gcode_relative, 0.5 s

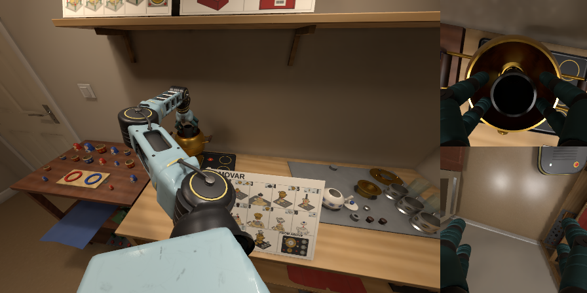R 329 -477 1206, 0 0 -100, 0 100 0, 112, tips 19 -66 131, 19 66 131, -19 66 131, -19 -66 131. L 43 831 1057, 7 31 -95, 98 -19 1, 59, tips 19 38 131, 19 -37 131, -19 -37 131, -19 37 131. Base. Head 78 36. Camera 68 87 1457, 17 79 -59, 98 -21 0

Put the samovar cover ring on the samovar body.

T1 G91 G1 X0.0 Y0.3 Z0.1
T2 G91 G1 X1.1 Y-1.8 Z19.9 A0.0 B0.0 C0.0 S62.1
T2 M100 (thumb) 0.0 -0.9 0.1
T2 M100 (index) 0.0 1.2 0.1
T2 M100 (middle) 0.0 0.9 0.1
T2 M100 (ring) 0.0 -1.3 0.2
